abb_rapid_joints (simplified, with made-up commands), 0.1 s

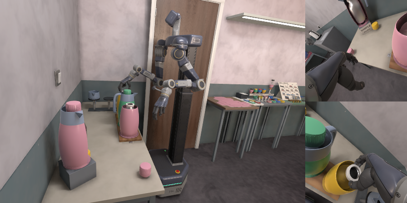R joints -45 5 22 110 -13 -79 17, 438 -73 273, 0 0 -100, 100 8 0, 54, tips 15 13 125, 24 82 125, 7 82 125, -10 43 56, -22 41 51. L joints -17 -36 43 119 4 -59 34, 270 417 220, -1 0 -100, -67 -74 1, 67, tips 15 -6 124, 24 -87 125, 7 -87 125, -10 -41 65, -22 -39 59. Torso joints 759. Base. Camera 615 1403 635, -28 -92 -29, -96 27 8
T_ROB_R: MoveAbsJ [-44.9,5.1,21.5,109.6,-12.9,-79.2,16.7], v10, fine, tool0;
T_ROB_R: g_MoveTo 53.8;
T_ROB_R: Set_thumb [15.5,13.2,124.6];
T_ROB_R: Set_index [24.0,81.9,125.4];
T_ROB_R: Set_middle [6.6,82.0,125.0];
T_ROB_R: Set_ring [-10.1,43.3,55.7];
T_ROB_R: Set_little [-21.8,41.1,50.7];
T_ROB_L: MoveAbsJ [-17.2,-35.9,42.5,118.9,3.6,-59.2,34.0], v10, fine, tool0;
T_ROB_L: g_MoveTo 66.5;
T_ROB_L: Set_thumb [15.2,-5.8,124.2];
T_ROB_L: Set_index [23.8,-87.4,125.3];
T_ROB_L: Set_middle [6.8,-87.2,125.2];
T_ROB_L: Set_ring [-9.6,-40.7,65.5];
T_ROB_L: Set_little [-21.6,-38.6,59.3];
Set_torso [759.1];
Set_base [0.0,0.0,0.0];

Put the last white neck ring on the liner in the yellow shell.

T_ROB_R: MoveAbsJ [-44.8,4.2,21.4,108.6,-12.8,-77.3,17.3], v80, fine, tool0;
T_ROB_R: g_MoveTo 39.2;
T_ROB_R: Set_thumb [16.1,24.4,123.6];
T_ROB_R: Set_index [22.8,75.2,124.6];
T_ROB_R: Set_middle [6.5,76.2,124.2];
T_ROB_R: Set_ring [-10.4,42.7,55.9];
T_ROB_R: Set_little [-21.2,40.7,51.0];
T_ROB_L: Set_thumb [15.4,-5.9,124.3];
T_ROB_L: Set_index [23.7,-88.1,125.2];
T_ROB_L: Set_middle [6.7,-86.6,125.2];
T_ROB_L: Set_ring [-9.7,-40.8,65.2];
T_ROB_L: Set_little [-21.4,-38.7,58.9];
Set_base [-0.1,0.0,0.0];
